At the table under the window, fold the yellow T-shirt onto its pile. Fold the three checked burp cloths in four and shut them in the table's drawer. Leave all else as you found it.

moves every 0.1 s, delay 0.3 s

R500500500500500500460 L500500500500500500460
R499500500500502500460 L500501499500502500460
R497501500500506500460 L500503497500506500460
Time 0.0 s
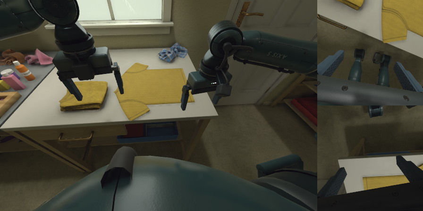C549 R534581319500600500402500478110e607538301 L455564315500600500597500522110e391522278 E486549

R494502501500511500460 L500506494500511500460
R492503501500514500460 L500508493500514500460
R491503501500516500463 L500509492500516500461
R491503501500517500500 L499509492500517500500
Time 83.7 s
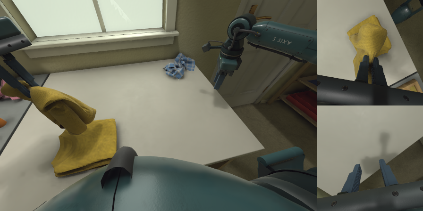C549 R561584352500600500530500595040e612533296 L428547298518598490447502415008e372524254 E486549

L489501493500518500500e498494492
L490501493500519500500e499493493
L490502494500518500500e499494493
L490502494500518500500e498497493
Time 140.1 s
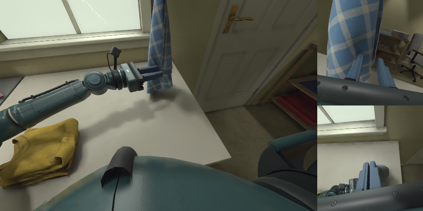C549 R499501358470571564590500543002e579501309 L500564346591507541541500409035e393564276 E486549

L501508489500505500500
L504511491500505500500e503509497
L507513493500504500500
L508511496500504500500
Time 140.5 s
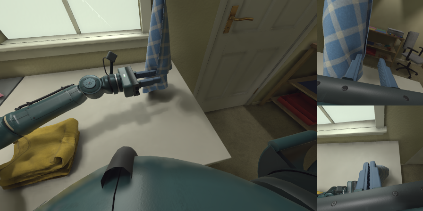C549 R499501358470571564590500543002e579501309 L498566341593507536536500407036e391568272 E486549

L508507501500503500500
L507503508
L505501514
L503500515
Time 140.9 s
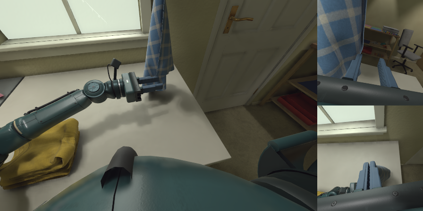C549 R499501358470571564590500543002e579501309 L501571339595507530530500405036e393572271 E486549

L500500514
L499499513
L498499513
L498499514
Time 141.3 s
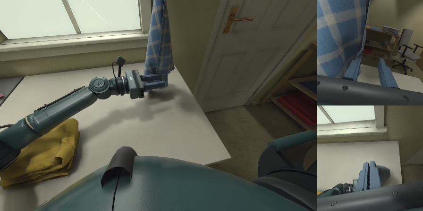C549 R499501358470571564590500543002e579501309 L503571344595507529529500404036e397574274 E486549

L497499514
L498498514
L497498515
L496498515e507495508
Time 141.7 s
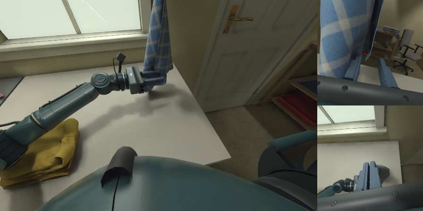C549 R499501358470571564590500543002e579501309 L502571350595507529529500404036e401574276 E486549

L496498515
L495498515
L495498514
L495497514
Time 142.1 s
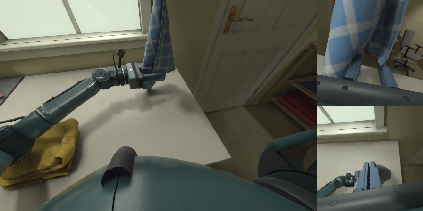C549 R499501358470571564590500543002e579501309 L501570356595507529529500404036e404573279 E486549

L496497512
L497498509
L497499507500500500500
hold
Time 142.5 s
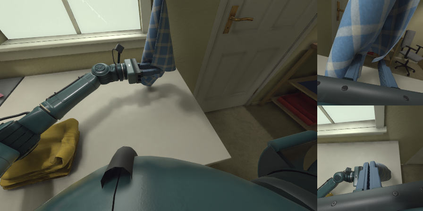C549 R499501358470571564590500543002e579501309 L499569362595507529529500404036e407572282 E486549

hold
hold
hold
hold
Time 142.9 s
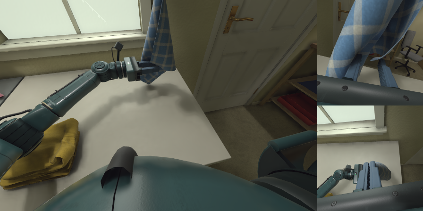C549 R499501358470571564590500543002e579501309 L498569364595507529529500404036e409571283 E486549

hold
hold
hold
hold
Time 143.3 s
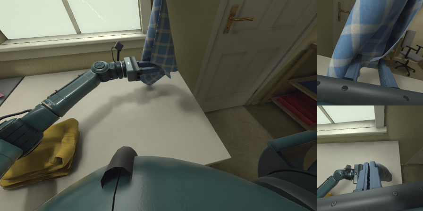C549 R499501358470571564590500543002e579501309 L498569364595507529529500404036e409571283 E486549

hold
hold
hold
hold
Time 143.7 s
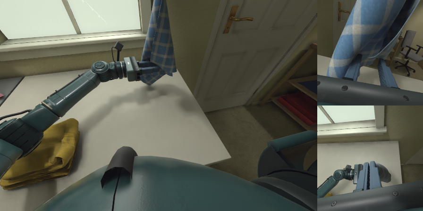C549 R499501358470571564590500543002e579501309 L498569364595507529529500404036e409571283 E486549

hold
hold
hold
hold
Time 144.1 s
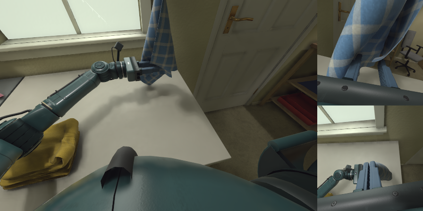C549 R499501358470571564590500543002e579501309 L498569364595507529529500404036e409571283 E486549

hold
hold
hold
L499498500
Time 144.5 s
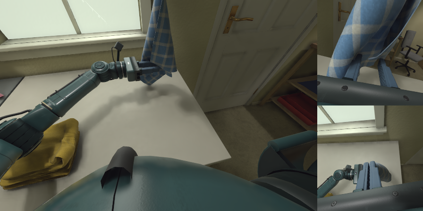C549 R499501358470571564590500543002e579501309 L498569364595507529529500404036e409571283 E486549

L499496500
L498493499
L498492499
L497492499
L498492499
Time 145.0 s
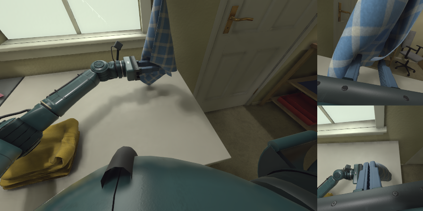C549 R499501358470571564590500543002e579501309 L498567364595507529529500404036e408571283 E486549

L498492499499501500500
L498493499
L498495499500500500500
L499497499
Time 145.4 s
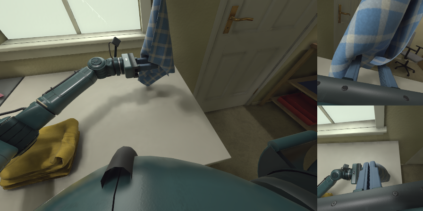C549 R499501358470571564590500543002e579501309 L497564364595507529529500404036e407569283 E486549

hold
L500499500
hold
hold
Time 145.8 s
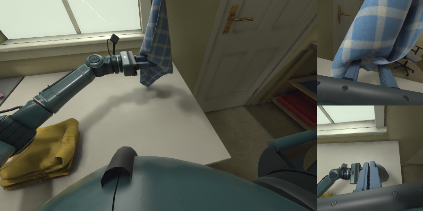C549 R499501358470571564590500543002e579501309 L496562363596507529529500404036e406568283 E486549

hold
hold
hold
hold
hold
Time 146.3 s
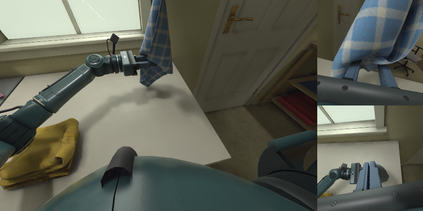C549 R499501358470571564590500543002e579501309 L496562363596507529529500404036e406568283 E486549

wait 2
L500500500500500500490
L500500500500500500490
L500500500500500500490
L500500500500500500490
L500500500500500500490
L500500500500500500492
L500500500500500500492
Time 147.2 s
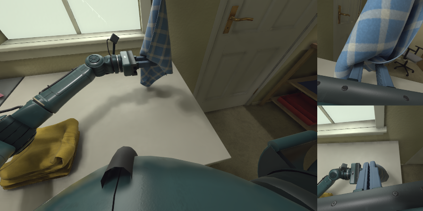C549 R499501358470571564590500543002e579501309 L496562363596507529529500404025e406568283 E486549

hold
L500500500500500500495
hold
hold
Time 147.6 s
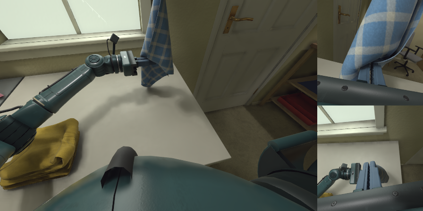C549 R499501358470571564590500543002e579501309 L496562363596507529529500404004e406568283 E486549

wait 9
L500503500e499498501
L501506500
L501509500
L501511500
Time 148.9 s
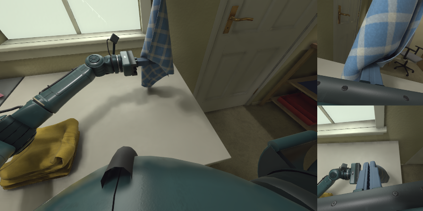C549 R499501358470571564590500543002e579501309 L496562363596507529529500404000e406568283 E486549

L501511500
L501510500
L501508499
L500505500
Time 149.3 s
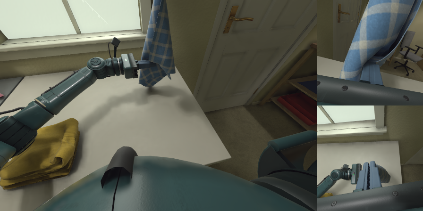C549 R499501358470571564590500543002e579501309 L496565363596507528529500404000e406569283 E486549

L500502500
hold
hold
hold
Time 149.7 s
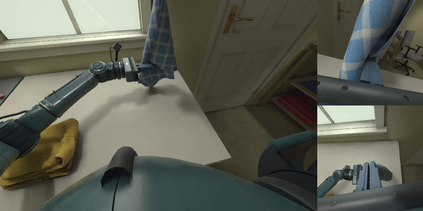C549 R499501358470571564590500543002e579501309 L497569363596507529529500404000e407571282 E486549

hold
L501500497500500500540
L502501494500500500540
L503501493500500500540
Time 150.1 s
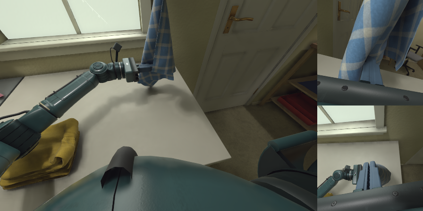C549 R499501358470571564590500543002e579501309 L497569363596507529529500404000e407571282 E486549

L503501493500500500540
L504501492500500500540
L504502493500500500540
L502501496500500500540
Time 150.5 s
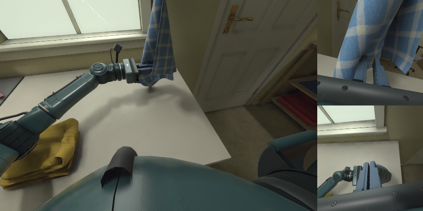C549 R499501358470571564590500543002e579501309 L497569361596507529529500404018e406572281 E486549

L500500498500500500540
L500500500500500500532
L500500500
hold
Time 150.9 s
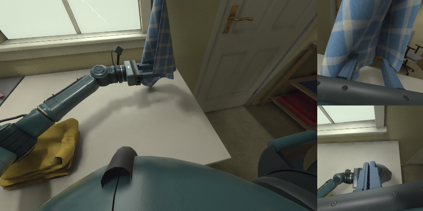C549 R499501358470571564590500543002e579501309 L499570359596507529529500404054e405573280 E486549

hold
hold
hold
hold
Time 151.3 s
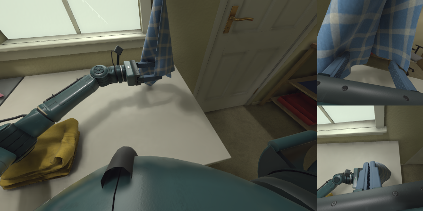C549 R499501358470571564590500543002e579501309 L499570359596507529529500404086e405573280 E486549

hold
hold
hold
hold
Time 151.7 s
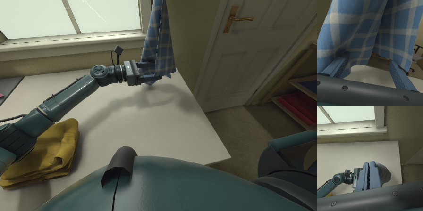C549 R499501358470571564590500543002e579501309 L499570359596507529529500404086e405573280 E486549

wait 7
L500503500
L500506499
L499507498
L499506497501500500500
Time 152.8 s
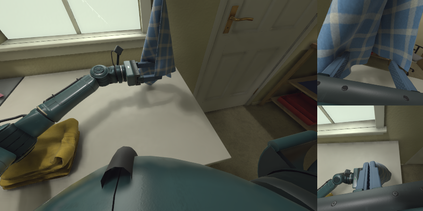C549 R499501358470571564590500543002e579501309 L499570359596507529529500404086e405573280 E486549

L499504496
L500501494e494498498
L501500491
L502500489
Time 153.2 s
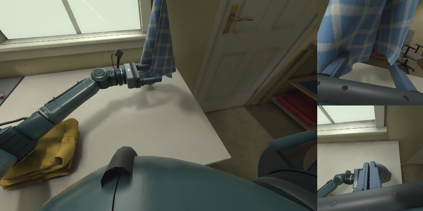C549 R499501358470571564590500543002e579501309 L498572358596507529529500404086e405574279 E486549

L502500488
L503500489
L503500491
L501500494
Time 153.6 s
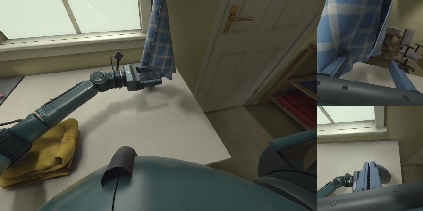C549 R499501358470571564590500543002e579501309 L499572354595507529529501404086e402574277 E486549

L500500496
hold
hold
hold
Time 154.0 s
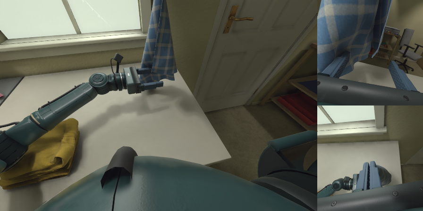C549 R499501358470571564590500543002e579501309 L499572350596507529529501404086e400574276 E486549

hold
hold
hold
hold
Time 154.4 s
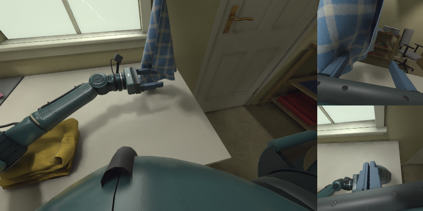C549 R499501358470571564590500543002e579501309 L499572350596507529529501404086e400575276 E486549

hold
hold
hold
hold
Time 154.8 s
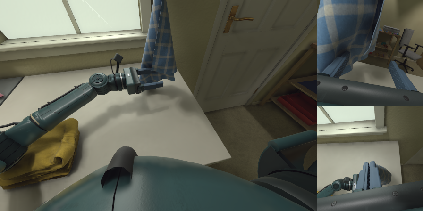C549 R499501358470571564590500543002e579501309 L499572350596507529529501404086e400575276 E486549

L500498501
L500495501
L499493501
L498491501
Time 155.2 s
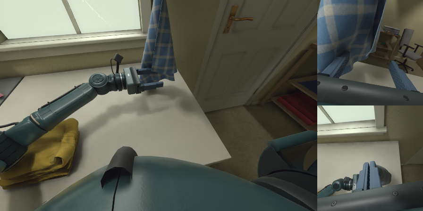C549 R499501358470571564590500543002e579501309 L500572350596507529529501404086e400574276 E486549

L498491502
L498491502
L498491502499500500500
L498490501
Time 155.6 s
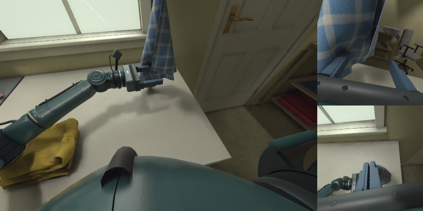C549 R499501358470571564590500543002e579501309 L499569351596507529529501404086e400573276 E486549

L499492501
L499493501
L499494501
L499496501
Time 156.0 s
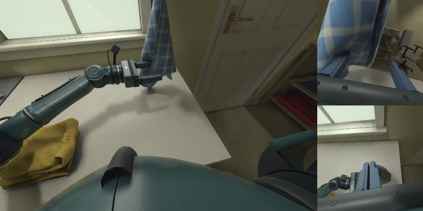C549 R499501358470571564590500543002e579501309 L498565351596507529529500404086e399571277 E486549

hold
hold
hold
hold
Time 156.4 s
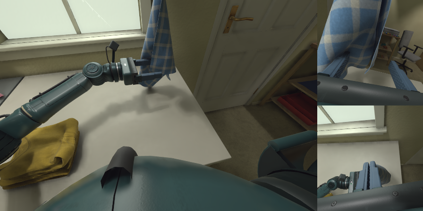C549 R499501358470571564590500543002e579501309 L498563352596507529529500404086e399569278 E486549

hold
hold
hold
hold
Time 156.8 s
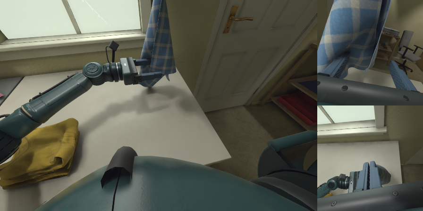C549 R499501358470571564590500543002e579501309 L498563352596507529529500404086e399569278 E486549

hold
hold
hold
L500499500500501500460
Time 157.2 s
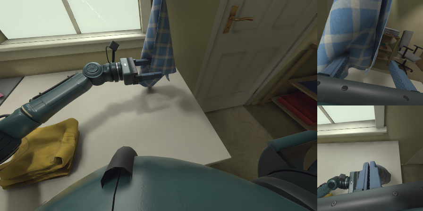C549 R499501358470571564590500543002e579501309 L498563352596507529529500404086e399569278 E486549

L500499501500501500460
L499500503500500500460
L498501506500500500460
L498500507500500500460
L498500506500500500460
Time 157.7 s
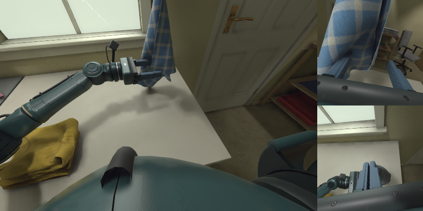C549 R499501358470571564590500543002e579501309 L498563352596507528528500404072e399569278 E486549

L498500505500500500460e501497502
L498500504500500500490e500496502
L499500503500500500473
hold
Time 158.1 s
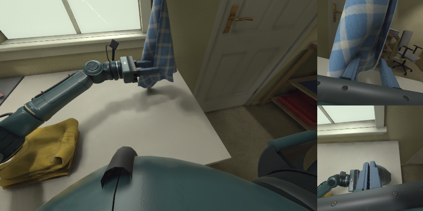C549 R499501358470571564590500543002e579501309 L497563354596507528528500404036e401569279 E486549

L500500501
hold
hold
hold
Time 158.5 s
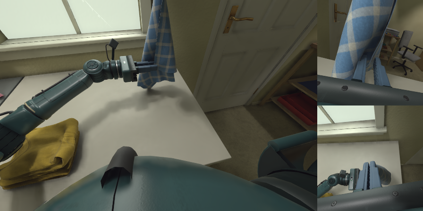C549 R499501358470571564590500543002e579501309 L497563356596507528528500404012e401568279 E486549

hold
hold
hold
hold
